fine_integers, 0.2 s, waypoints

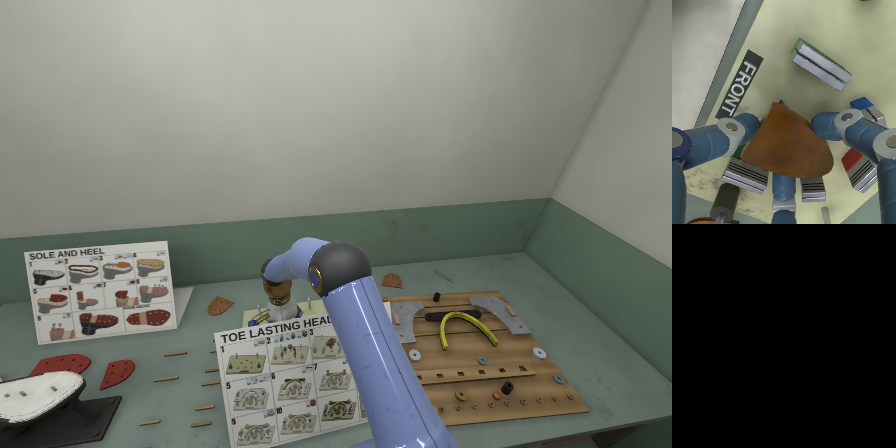R 557 206 68, 0 0 -100, 100 4 0, 42, tips 0 -28 146, 25 15 146, -26 15 146. Base. Camera 28 137 809, 82 -14 -56, -16 -99 0
55692,20623,6810,21722,22681,-80,4194,0,-2759,14552,2506,1536,14600,-2591,1499,14600,0,0,0

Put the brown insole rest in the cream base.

55705,20635,6323,21724,22675,-62,2738,0,-1427,14041,338,673,13696,-383,537,13675,6,-1,0
